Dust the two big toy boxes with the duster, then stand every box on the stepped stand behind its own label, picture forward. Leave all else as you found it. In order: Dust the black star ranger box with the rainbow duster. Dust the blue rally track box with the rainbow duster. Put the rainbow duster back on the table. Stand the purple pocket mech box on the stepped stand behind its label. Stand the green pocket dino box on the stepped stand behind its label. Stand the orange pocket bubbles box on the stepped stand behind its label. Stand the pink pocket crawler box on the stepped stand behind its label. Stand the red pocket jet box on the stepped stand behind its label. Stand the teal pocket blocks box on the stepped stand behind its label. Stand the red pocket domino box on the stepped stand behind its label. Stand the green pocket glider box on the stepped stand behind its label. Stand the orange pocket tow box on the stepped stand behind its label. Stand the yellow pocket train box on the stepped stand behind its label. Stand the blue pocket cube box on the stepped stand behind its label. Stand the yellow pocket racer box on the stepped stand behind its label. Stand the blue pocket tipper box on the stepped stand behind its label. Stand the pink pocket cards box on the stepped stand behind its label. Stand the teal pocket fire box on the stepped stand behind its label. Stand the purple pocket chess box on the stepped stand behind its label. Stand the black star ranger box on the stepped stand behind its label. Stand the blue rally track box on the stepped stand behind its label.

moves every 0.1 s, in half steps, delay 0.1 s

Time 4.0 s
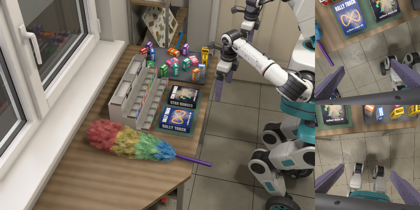C542 R607749623500600500547500588128e661695673 L571755551500600500547500588128e618703495

hold
R500496500 L500496500
R500486500e500486500 L500486500e500486500
R500472500e500470500 L500472500e500470500
R500460500e500460500 L500460500e500460500
R500452500e499458497 L500452500e501456503
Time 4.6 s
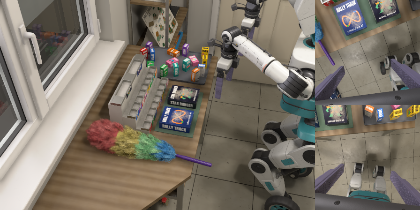C542 R607744623500600500547500588128e661692673 L571750551500600500547500588128e618700495

R501452498e499458497 L500452500e501456503
R501454498e501458498 L500454500e502458501
R500458500e500460500 L500458500e500460500
R499460502e500460500 L500460500e500460500
R499462502e500460500 L500460500e500460500
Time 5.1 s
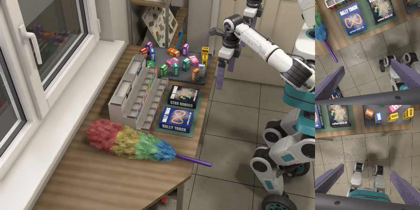C542 R607731623500600500547500588128e662680672 L571737551500600500547500588128e618688496

R500462500e500460500 L500460500e500460500
R500462500e499460502 L500462500e500460500
R500462500e499460502 L500462500e498460499
R500460500e500458500 L500460500e500460500
R500460500e500460500 L500462500e500460500
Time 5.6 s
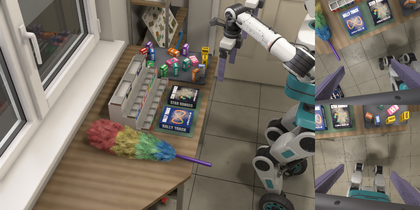C542 R607721623500600500547500588128e661669672 L571726551500600500547500588128e618677495

R500466500e499462502 L500466500e499462497
R500478500e500466504 L500476500e498470496
R500490500
L500500500
hold
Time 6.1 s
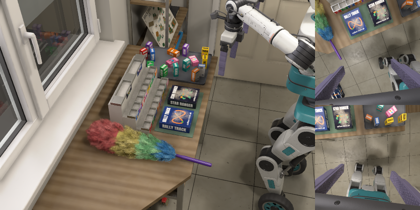C542 R607714623500600500547500588128e661660673 L571720551500600500547500588128e618668495

hold
hold
hold
R500500500 B500500504
B501500511
B502500520
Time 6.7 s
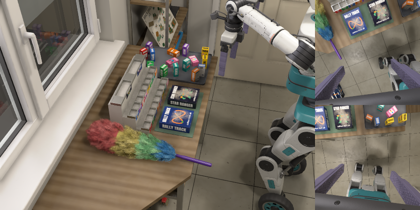C542 R607714622500600500547500589128e661660673 L571720550500600500546500589128e618668495

B503500528
L501500498 B503500536
R499500497 B503500543
B504500550
L499500497 B505500556
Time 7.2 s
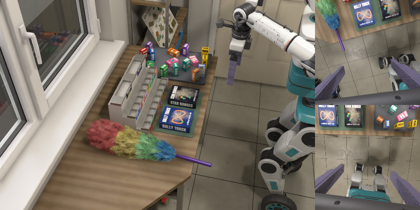C542 R602714611500600500535500594128e651660669 L576720535500600500535500594128e629669487

B505501562
B505501567
B506500572
B506500575
B507500578
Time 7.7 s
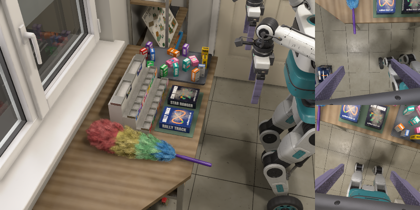C542 R597714588500600500510500600128e631660656 L592720507500600500510500600128e654669475

B507501580
L501500498 B507501581
B506501581
B506500581
B507500580
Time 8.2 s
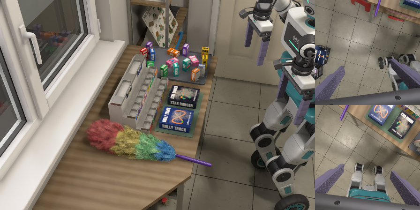C542 R600714559500600500479500598128e611660635 L619720481500600500479500598128e688669469

B507500578
B506501575
B505501571
B505500566
B505500561
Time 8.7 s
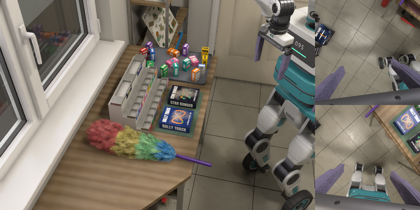C542 R610714535500600500452500588128e599660610 L651720465500600500452500588128e721669473

B505500555
L499500502 B504500549
B504500542
B503500534
B502500527
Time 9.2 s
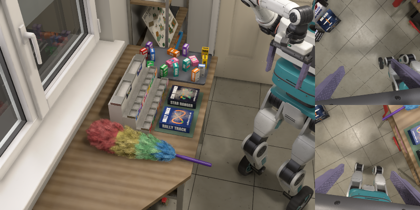C542 R620714521500600500436500577128e595660591 L673720460500600500436500577128e742669482

L498500499 B501500519
R499500502 B501500511
L497500501 B502500501
B508500489
B518500475
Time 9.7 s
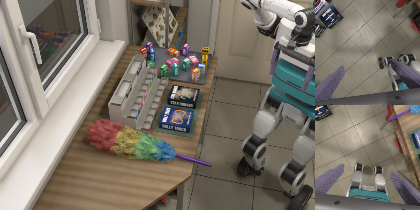C542 R622714518500600500433500574128e594660585 L678720459500600500433500574128e747669485

L495500497 B529499461
R494502499 B538498449
B544498439
L496500502 B549497432
B552497429
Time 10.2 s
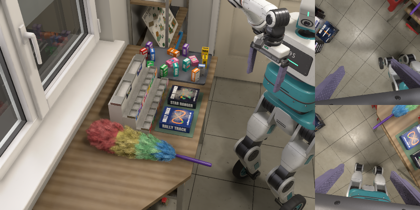C542 R595714518500600500448500585128e581660590 L639720450500600500447500585128e716668466

R497500501 B552497429
B550497431
B546497436
B540497444
B532498455
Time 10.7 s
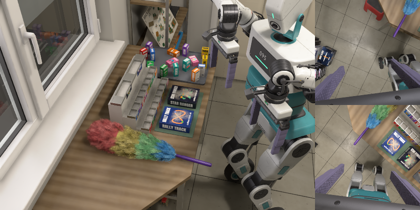C542 R556714527500600500471500596128e562660600 L581720451500600500471500596128e659668445

B523499468
L505498499 B512500482
R504498498
L505500499
hold
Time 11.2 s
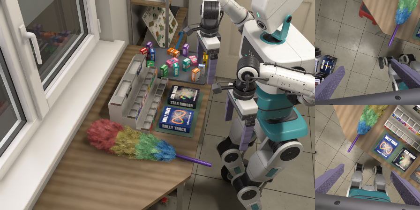C542 R545714532500600500479500598128e555660606 L564720454500600500479500598128e636668442

hold
L498500499
hold
R503500499
hold
